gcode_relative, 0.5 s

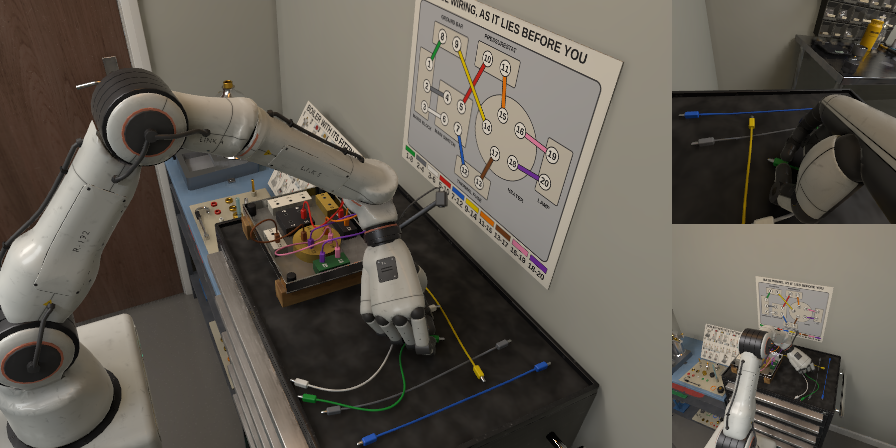R 657 -144 1, 34 -25 -91, -54 -84 4, 0, tips 24 54 154, 26 80 157, 9 64 89, -14 61 80, -31 59 73. Base. Camera 238 -651 740, 34 72 -60, 91 -42 0

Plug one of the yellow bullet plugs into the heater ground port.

G91 G1 X0.5 Y0.0 Z-1.1 A0.0 B0.0 C0.0 S0.5
M100 (thumb) -0.8 -3.6 1.7
M100 (index) -1.0 3.7 1.9
M100 (middle) 0.0 -1.2 3.6
M100 (ring) 0.2 -1.7 4.7
M100 (little) -0.3 -0.9 2.6
